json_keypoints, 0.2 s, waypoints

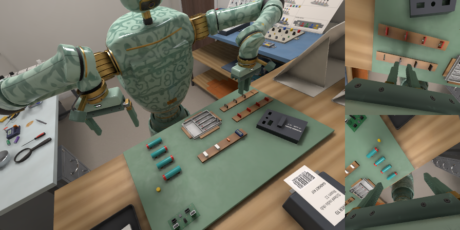R 411 -284 199, -1 0 -100, -38 -93 0, 110. L 420 235 68, 0 -1 -100, -1 -100 1, 21. Base. Camera 822 -239 533, -69 23 -68, 48 86 -20
{"right": {"points": [412.0, -284.5, 319.0, 435.2, -224.2, 198.8, 385.9, -344.5, 199.2]}, "left": {"points": [419.4, 235.7, 188.2, 419.7, 214.3, 68.4, 420.0, 255.1, 68.1]}, "base": [0.0, 0.0, 0.000]}

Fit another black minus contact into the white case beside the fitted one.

{"right": {"points": [412.1, -284.3, 318.8, 435.3, -224.1, 198.5, 386.0, -344.4, 199.1]}, "left": {"points": [418.5, 241.2, 179.0, 418.4, 220.5, 59.0, 418.7, 261.2, 58.9]}}
